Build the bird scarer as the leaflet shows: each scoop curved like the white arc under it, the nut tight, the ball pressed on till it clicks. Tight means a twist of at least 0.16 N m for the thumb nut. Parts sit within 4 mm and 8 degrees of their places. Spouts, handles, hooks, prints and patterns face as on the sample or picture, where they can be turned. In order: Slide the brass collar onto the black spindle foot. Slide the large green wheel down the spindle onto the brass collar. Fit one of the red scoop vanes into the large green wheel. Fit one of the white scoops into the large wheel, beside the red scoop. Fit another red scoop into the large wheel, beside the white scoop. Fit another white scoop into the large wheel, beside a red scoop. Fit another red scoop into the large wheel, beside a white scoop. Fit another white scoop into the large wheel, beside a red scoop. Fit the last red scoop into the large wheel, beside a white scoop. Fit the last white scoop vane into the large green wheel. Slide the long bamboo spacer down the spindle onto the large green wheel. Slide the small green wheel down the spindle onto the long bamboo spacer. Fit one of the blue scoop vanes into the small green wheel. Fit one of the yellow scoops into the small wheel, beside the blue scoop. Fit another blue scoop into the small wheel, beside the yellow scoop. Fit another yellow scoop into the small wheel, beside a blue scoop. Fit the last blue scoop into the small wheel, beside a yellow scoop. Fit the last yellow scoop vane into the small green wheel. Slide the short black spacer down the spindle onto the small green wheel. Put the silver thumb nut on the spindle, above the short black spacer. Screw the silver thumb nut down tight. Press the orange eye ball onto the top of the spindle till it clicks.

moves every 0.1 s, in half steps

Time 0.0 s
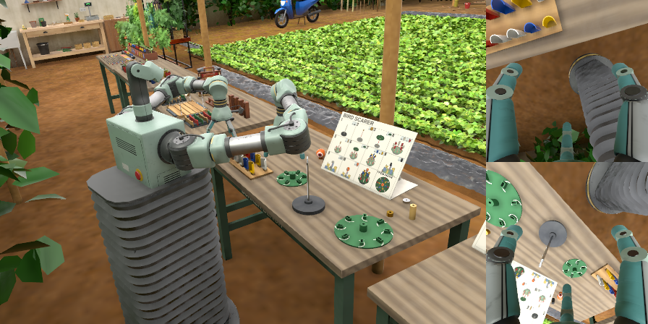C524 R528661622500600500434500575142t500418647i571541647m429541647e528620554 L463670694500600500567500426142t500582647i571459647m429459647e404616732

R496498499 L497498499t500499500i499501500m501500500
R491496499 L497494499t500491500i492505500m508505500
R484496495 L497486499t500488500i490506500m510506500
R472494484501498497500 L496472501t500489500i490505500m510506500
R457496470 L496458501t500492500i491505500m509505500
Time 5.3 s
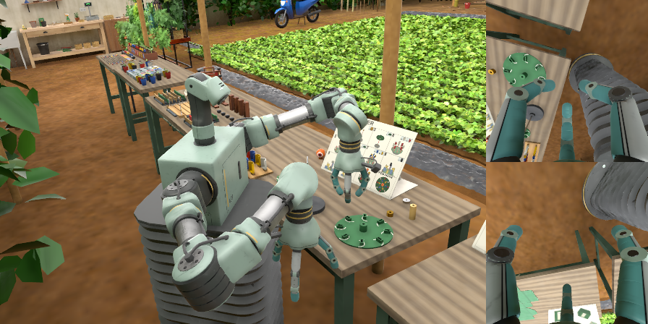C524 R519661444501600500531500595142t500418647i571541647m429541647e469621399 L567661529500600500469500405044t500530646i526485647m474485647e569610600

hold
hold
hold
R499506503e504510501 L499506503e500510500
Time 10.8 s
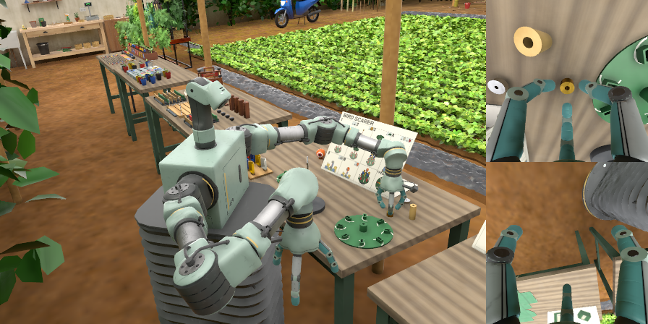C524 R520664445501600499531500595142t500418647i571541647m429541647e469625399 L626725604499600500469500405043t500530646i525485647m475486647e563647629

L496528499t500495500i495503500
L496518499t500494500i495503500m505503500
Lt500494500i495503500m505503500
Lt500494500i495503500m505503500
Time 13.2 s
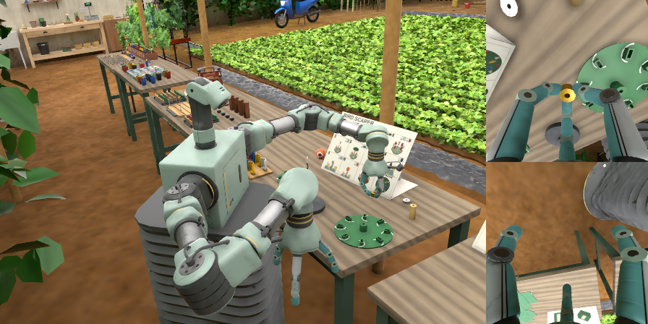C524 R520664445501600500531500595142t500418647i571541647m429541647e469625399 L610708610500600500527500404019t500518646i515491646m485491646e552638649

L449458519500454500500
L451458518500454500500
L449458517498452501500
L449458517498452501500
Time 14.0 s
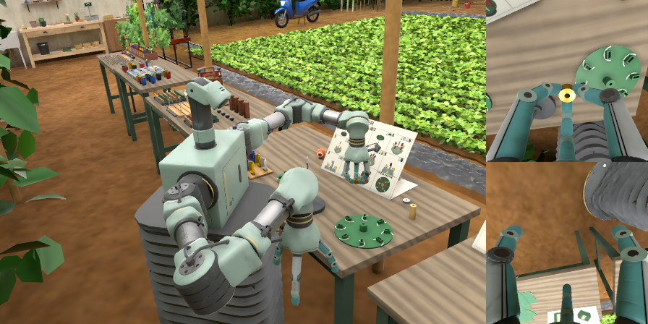C524 R520664445501600499531500595142t500418647i571541647m429541647e469625400 L594695616501600500574499433019t500518646i515491646m485491646e539634662

L449458517500454500500
L449460517501454502500
L451458518500454500500
L449458519500452500500
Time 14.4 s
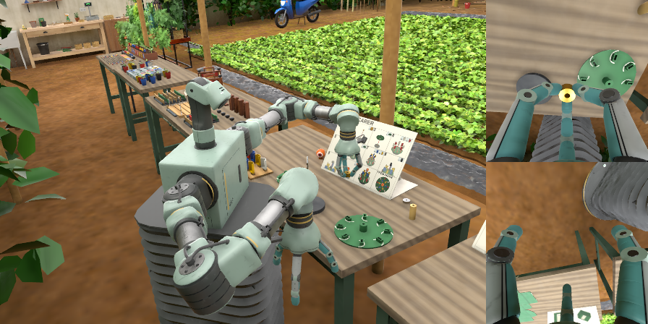C524 R520664445501600499531500595142t500418647i571541647m429541647e469625399 L586688619501600500590500455019t500518646i515491646m485491646e533633666

L449458519500452500500
L449458517498452501500
L449458517498452501500
L449458517500452500500
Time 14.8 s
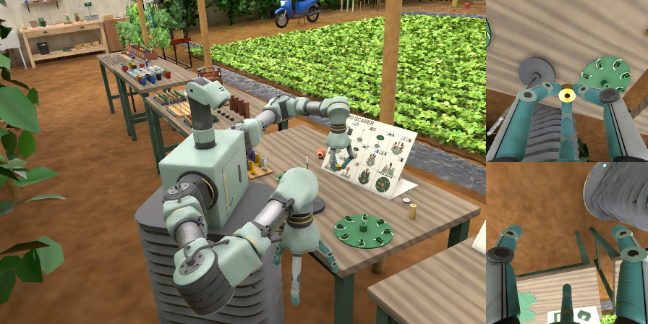C524 R520664445501600499531500595142t500418647i571541647m429541647e469625400 L577682622501600500598499482019t500518646i515491646m485491646e526633670

L451458518501454502500
L449460519501454502500
L449460517500454500500
L449458517500452500500
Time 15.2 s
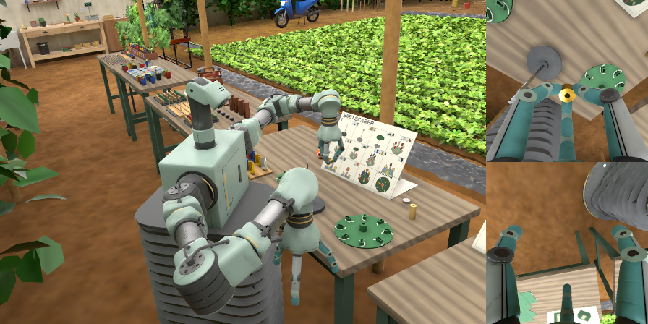C524 R520664445501600499531500595142t500418647i571541647m429541647e469625400 L569675625501600500600499510019t500518646i515491646m485491646e520633674

L449458517500452500500
L451458518498452501500i481513488m518512489
L449460519500452500500
L449460519500452500500
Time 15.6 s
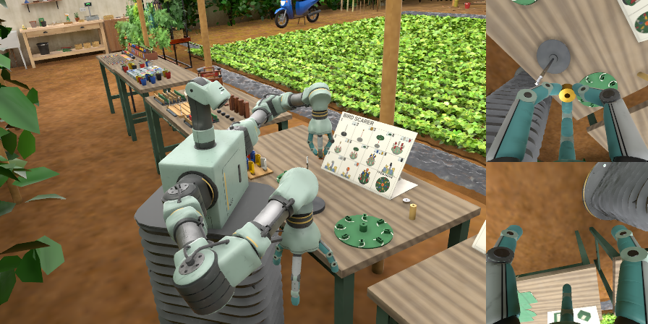C524 R520664445501600499531500595142t500418647i571541647m429541647e469625400 L561669628501600500593499537019t500518646i515491646m485492646e514633676

L449460517500454500500
L449462517500456500500
L449468517498458501500
L456478514500468500500
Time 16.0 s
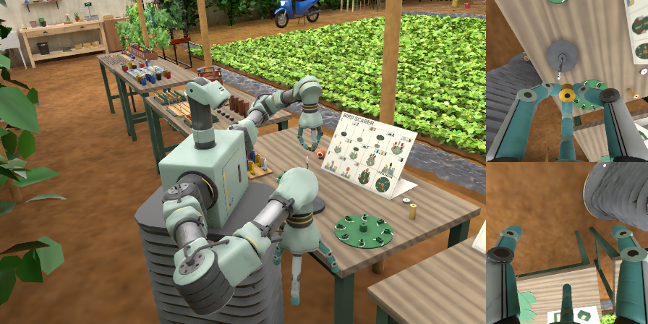C524 R520664445501600499531500595142t500418647i571541647m429541647e469625400 L553663631501600500580499560019t500518646i515491646m485492646e509634678

L468490511501480502500
hold
hold
L496498499
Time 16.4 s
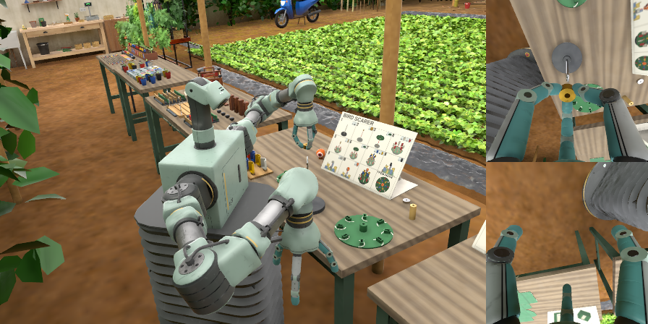C524 R520664445501600499531500595142t500418647i571541647m429541647e469625400 L549662633501600500574499567019t500518646i515491646m485492646e506635679

hold
hold
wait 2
L500508500
L500520500
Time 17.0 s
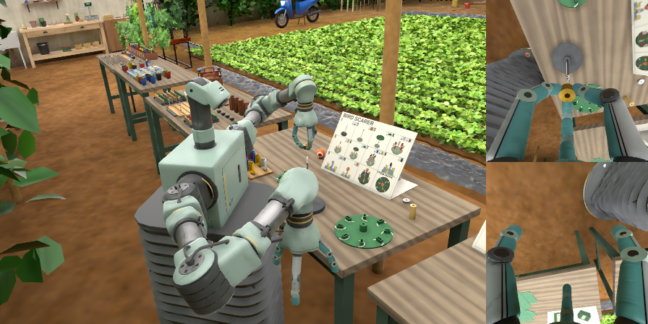C524 R520664445501600499531500595142t500418647i571541647m429541647e469625400 L549663633500600500574500567019t500518646i515491646m485492646e506635679

L499536498502500499500
L499544498i482514488
L499542498
L497534499
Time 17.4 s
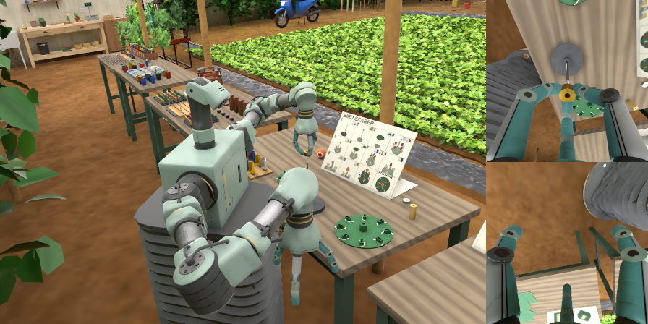C524 R520664445501600499531500595142t500418647i571541647m429541647e469625400 L549670633501600501574499567019t500518646i515492646m485492646e504636679

L497528499
L497528499
L498534501
L498538501
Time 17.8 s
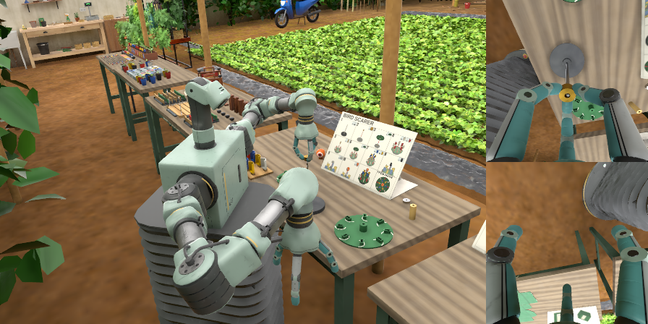C524 R520664445501600499531500595142t500418647i571541647m429541647e469625400 L549676633501600501574499567019t500518646i515492646m485492646e502637680

L498536501
L497530499
L497518499
hold
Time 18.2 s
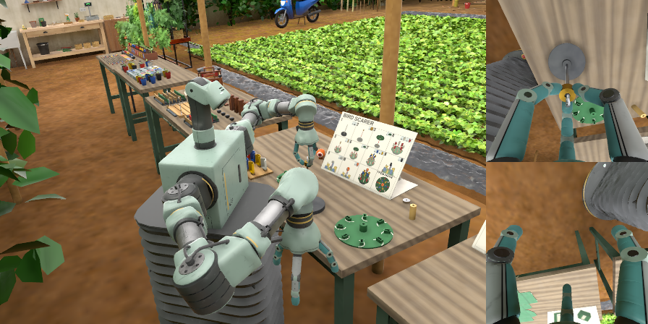C524 R520664445501600499531500595142t500418647i571541647m429541647e469625400 L549681633501600501574499567019t500518646i515492646m485492646e500638680

hold
hold
L498504501496500506500t500485493i483512490m516510492e502510499
L499512503489500512500t500488494i487510492m512508494
L499522504480500521500t500490495i489509494m510506495
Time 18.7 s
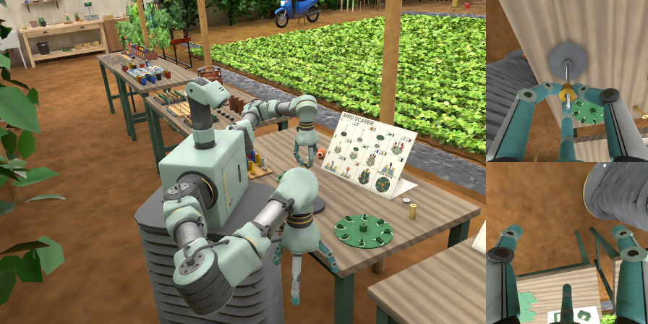C524 R520664445501600499531500595142t500418647i571541647m429541647e469625400 L549682633498600499574502567019t500518646i515492646m485492646e500639680

L501530504473500528500t500491496i491508495m508505496
L501536504471500533500t500492497i493507496m507504497
L502538506469500535500i494506496m506504497
L501538504469500535500t500493497i494506496
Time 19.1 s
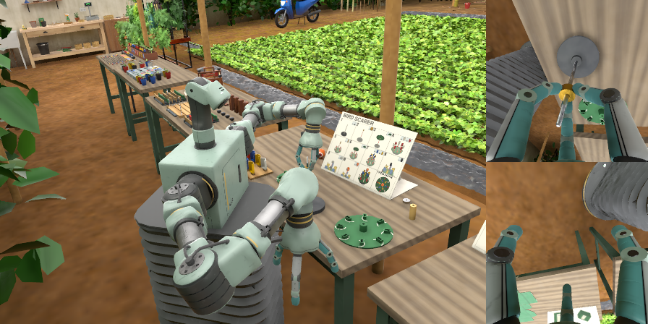C524 R520664445501600499531500595142t500418647i571541647m429541647e469625400 L550688633481597483572525565020t500518646i516492647m484491647e502640680

L499540504469500533500t500494498i494506497m505504498
L499542503474500530500
L497548503478500524500i494506497
L496558501486500515500t500495498i494505497m506504497
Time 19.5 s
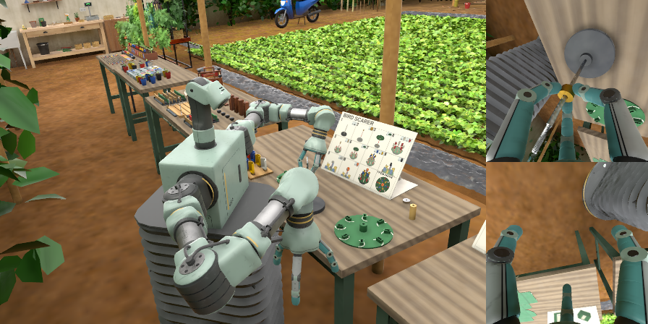C524 R520664445501600499531500595142t500418647i571541647m429541647e469625400 L550694633465588468565548559022t500518646i517491647m483491647e506639679

L496570499
L493578498m507503497
L493580498
L493580498
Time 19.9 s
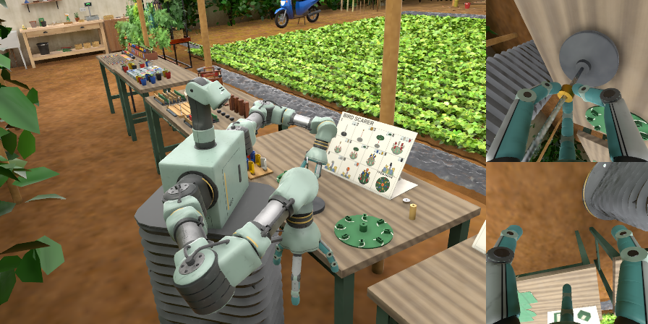C524 R520664445501600499531500595142t500418647i571541647m429541647e469625400 L550707633462586465564551557022t500518646i517491647m483492647e508639678

L493576498t500496499m507502497
L493564498
L496550499
L496538499
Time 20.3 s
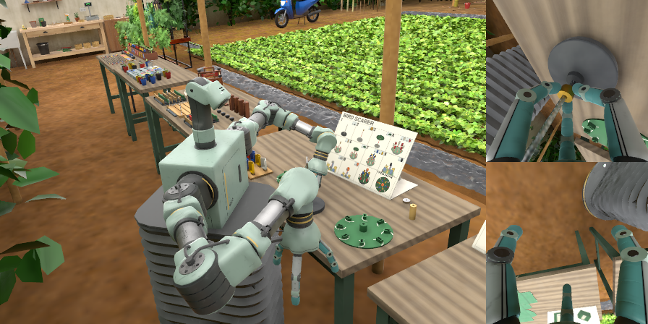C524 R520664445501600499531500595142t500418647i571541647m429541647e469625400 L550718633462586465564551557022t500518646i517491647m483491647e512639677

L496528499t500497499i495504497m505502498
L496518499t500499500i498502499m502501499
Lt500502500i501500500m499500500
Lt500505501i501500500m498500500
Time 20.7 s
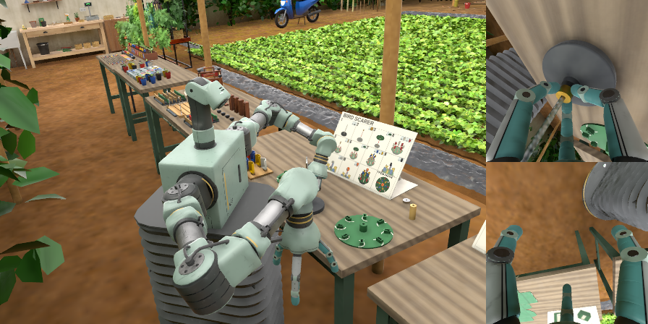C524 R520664445501600499531500595142t500418647i571541647m429541647e469625400 L550721633462586465564551558022t500515644i518489648m483490647e513639676

Lt500507502i502500500m497499500
Lt500509502i503499499m496498499
Lt500515504i506497499m494496500
Lt500517504i504498499m496497500
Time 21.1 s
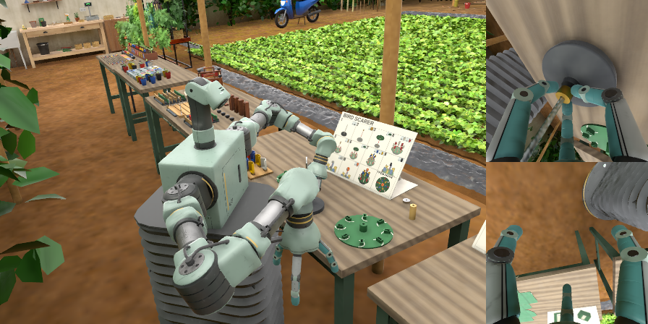C524 R520664445501600500531500595142t500418647i571541647m429541647e469625400 L550722633462586465563552558028t500516643i521488647m479489647e513639676

Lt500519505m497498500
Lt500520506
Lt500522506
Lt500523506i499500500
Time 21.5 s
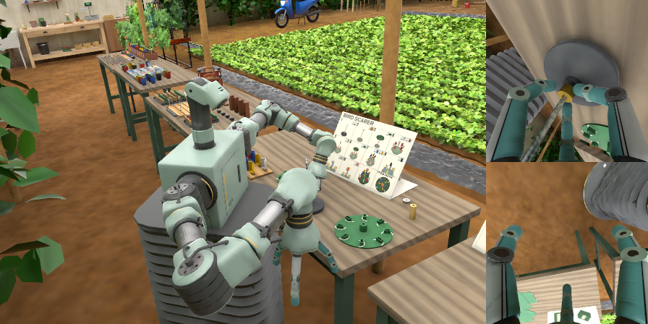C524 R519664444501600500531500595142t500418647i571541647m429541647e469625400 L549721633462586465563552558034t500520643i524487647m476487647e513639676

Lt500524507
Lt500525507
Lt500527507
Lt500528507
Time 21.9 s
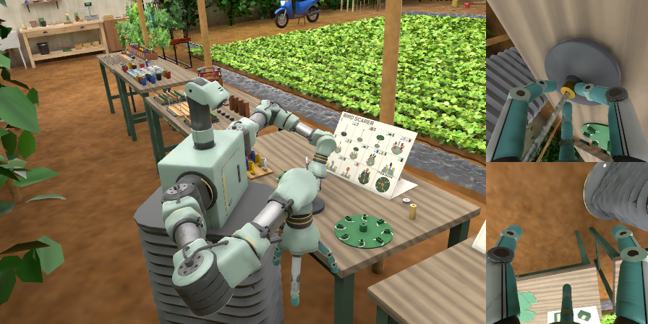C524 R519664444501600500531500595142t500418647i571541647m429541647e469625400 L549721633462586465563552558035t500522644i523487647m476487647e513639676

Lt500529506
L501508504t500530506
L502500506t500530506
L505488509t500531506
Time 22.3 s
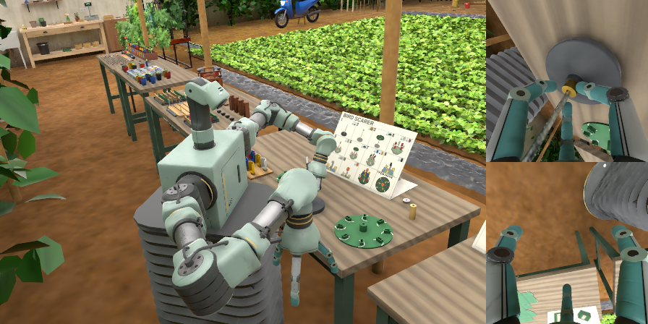C524 R519664444501600500531500595142t500418647i571541647m429541647e469625400 L550720633462586466564551558041t500532647i523487647m476487647e513639676

L511476513
L518456515t500512500i504498500m497498500
L527436518t500503499
L539418517t500485498
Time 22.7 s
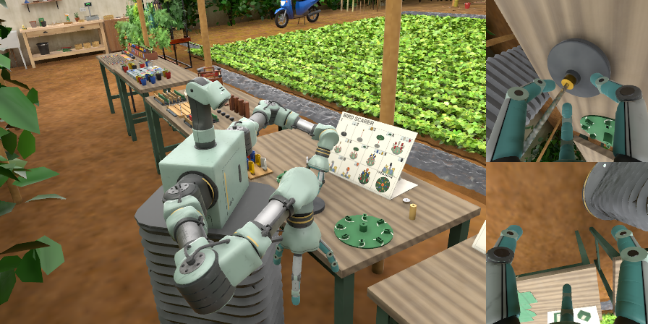C524 R520664445500600499531500595142t500418647i571541647m429541647e469625400 L553713636462586465564551558057t500549649i526485647m474485647e512639677

L549410509501500497500t500482498
L558414496504500494500t500485498
L560430476510500491500
L559448455513500487500t500497499
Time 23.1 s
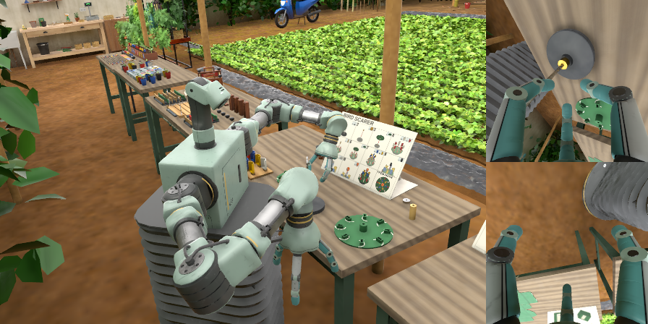C524 R520664445501600499531500595142t500418647i571541647m429541647e469625400 L563700635465588468565547559047t500532647i527485647m473485647e516637675

L560470432514500485500
Re503502501 L559488411515500482500e570478464
L558506395518500479500
L556516387520500479500
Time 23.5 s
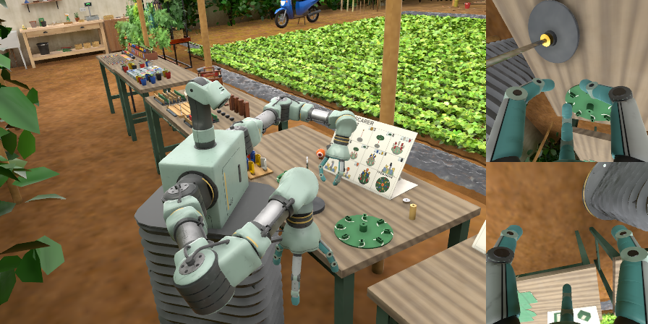C524 R520664445501600499531500595142t500418647i571541647m429541647e469625400 L574698620474594477570534563046t500531647i527485647m473485647e527634670

L554524383520500477500
L552528382518500477500
L552526382518500477500
L552528382518500477500
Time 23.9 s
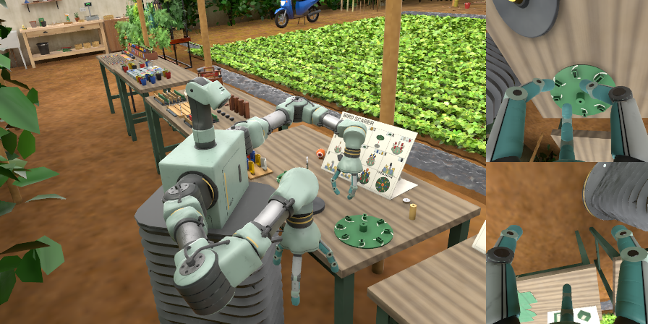C524 R520664445500600499531500595142t500418647i571541647m429541647e469625400 L584704601486598488573518566046t500531647i527485647m473485647e541632660

L551532385518500477500
L547538392518500479500
L538546412515500482500
L528548436510500486500e552516426
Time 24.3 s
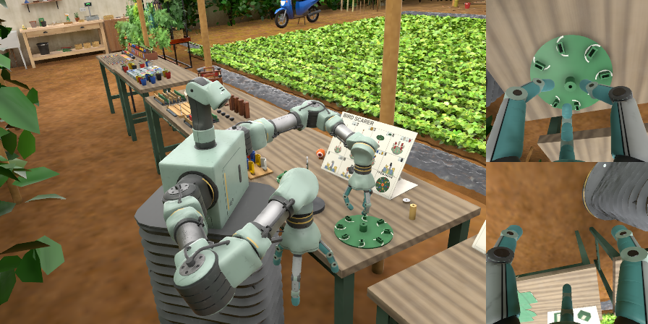C524 R520664444501600500531500595142t500418647i571541647m429541647e469625400 L592711584497600499574503567046t500531647i527485647m473485647e556633644

L515544463
L507532483
L501516496
hold
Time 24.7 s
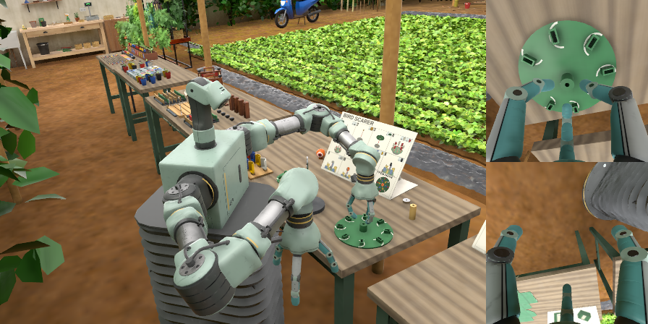C524 R520664445501600499531500595142t500418647i571541647m429541647e469625399 L594716580500600500574500567046t500531647i527485647m473485647e559636638

hold
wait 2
L498508501
L498520501502498499500
L500536500
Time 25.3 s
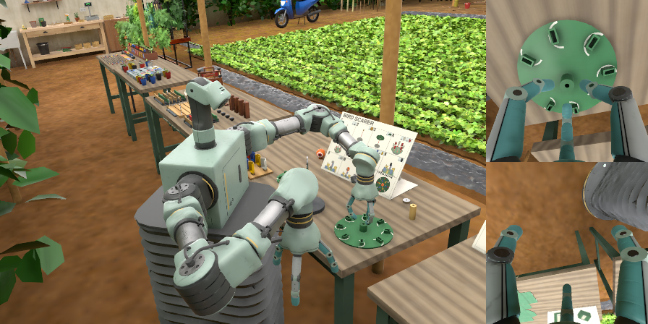C524 R520664445501600500531500595142t500418647i571541647m429541647e469625399 L594718580500600500574500567046t500531647i527485647m473485647e559636638

L500542500t500496500i496502500m505502500
L500542500t500495500i495503500m505503500
L498534501t500495500m505503500
L498520501t500495500i495503500m505503500
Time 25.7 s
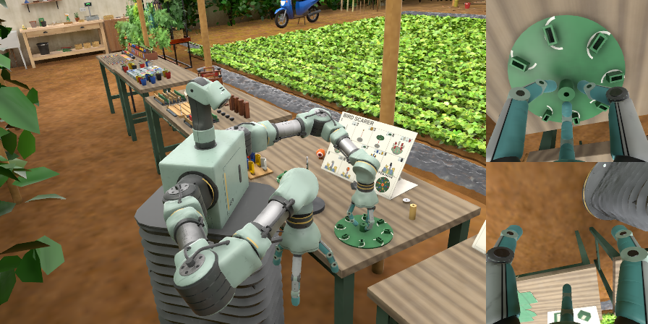C524 R520664445501600500531500595142t500418647i571541647m429541647e469625399 L594725580500600501574500568037t500527647i523487647m477487647e560640637

Lt500495500i495503500m505503500
Lt500495500i495503500m505503500
Lt500495500i495503500m505503500
Lt500495500i495503500m505503500
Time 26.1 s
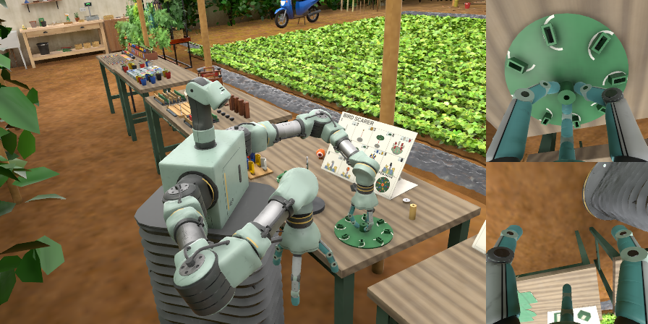C524 R520664445501600500531500595142t500418647i571541647m429541647e469625399 L594726580500600501574500568026t500521647i519489647m482490647e560641637

Lt500495500i499500499m501501499
Lt500496499i493504497m507504497
Lt500489494i483509490m517510490
Lt500482489i474515483m526515483
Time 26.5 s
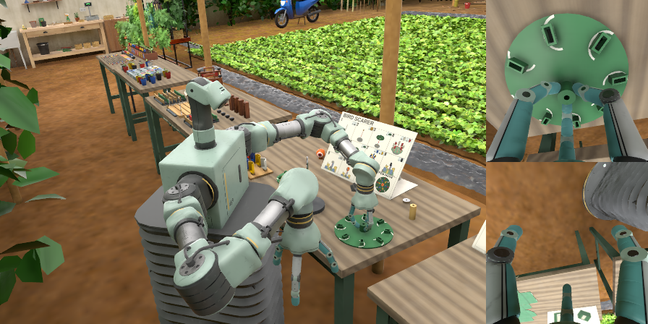C524 R520664445501600500531500595142t500418647i571541647m429541647e469625399 L594726580500600501574500568022t500518646i517490647m484491647e560641637

L498496501t500480488i472516481m528516480
L498486501i473515482m527515481
L498472501i473515483m527515482
L496446501t500481490
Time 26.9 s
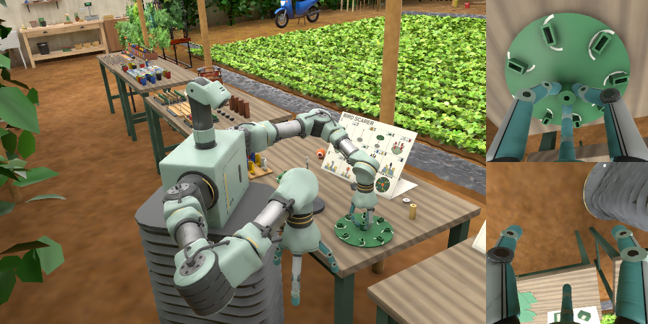C524 R520664445501600500531500595142t500418647i571541647m429541647e469625399 L594724580500600501574500568021t500518646i516491646m484491646e560640637

L493420504i473514483
L489392512
L483374518
L474368530
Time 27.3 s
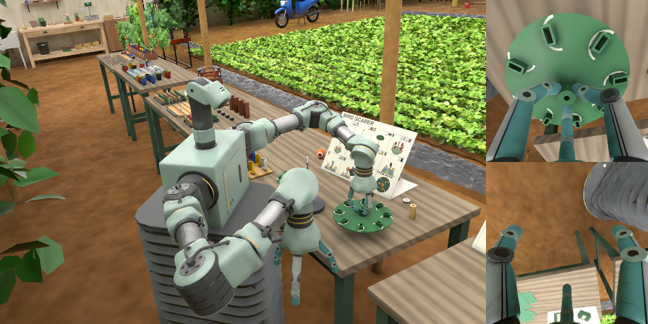C524 R520664445501600500531500595142t500418647i571541647m429541647e469625399 L592707582500600501574499568021t500518646i516491646m484491646e558633641

L466370538e465434541
L461374547
L454378553
L448384559
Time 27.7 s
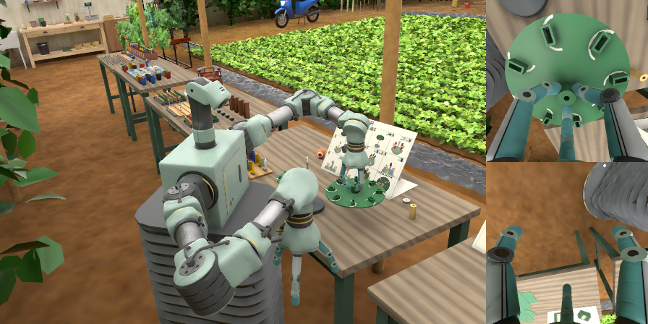C524 R520664445501600500531500595142t500418647i571541647m429541647e469625399 L586686590501600500574499568021t500517646i516491646m484491646e550622649

L441392565
L437398571
L433406577
L427418585
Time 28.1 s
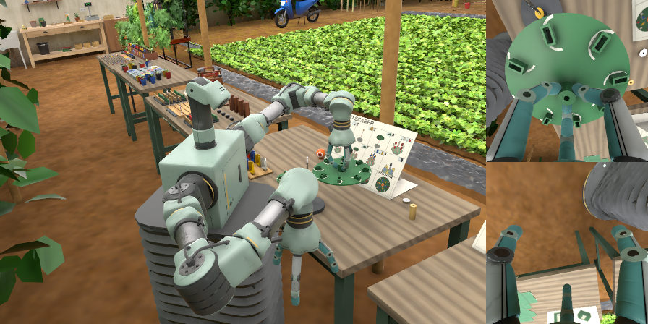C524 R520664445501600500531500595142t500418647i571541647m429541647e469625399 L575669602501600500574499568021t500517646i516491646m484491646e539618660

L422430591
L418442596
L415454599
L417468599
